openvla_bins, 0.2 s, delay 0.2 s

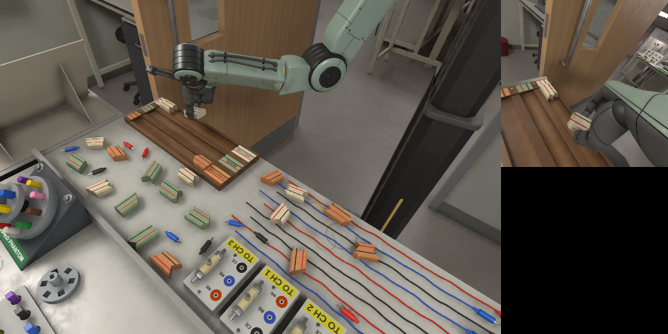R -176 -178 935, -20 65 73, 24 -69 68, 16, tips 20 32 148, 20 80 150, 8 54 76, -13 52 68. Base. Camera 637, 3 -70 -72

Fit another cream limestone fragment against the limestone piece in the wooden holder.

111 119 142 127 147 147 3 128 128 128 128 128 128 128 128 128 128 128 128 128 128 128
